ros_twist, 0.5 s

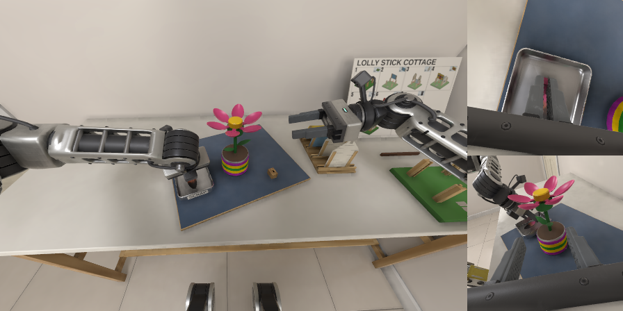R 455 -159 191, 12 96 -27, 99 -12 0, 57. L 435 141 38, 45 21 -87, 42 -91 0, 7. Base. Head 0 45. Camera 121 0 421, 70 0 -71, 0 -100 0

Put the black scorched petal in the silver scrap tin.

right_twist: {linear: {x: 0.000, y: 0.000, z: 0.000}, angular: {x: 0.00, y: 0.00, z: 0.00}}
right_gripper: {position: 0.057}
left_twist: {linear: {x: 0.000, y: 0.000, z: 0.000}, angular: {x: 0.00, y: 0.00, z: 0.00}}
left_gripper: {position: 0.040}
cmd_vel: {linear: {x: 0.000, y: 0.000}, angular: {z: 0.000}}
head: {pan: 0.00, tilt: 0.00}
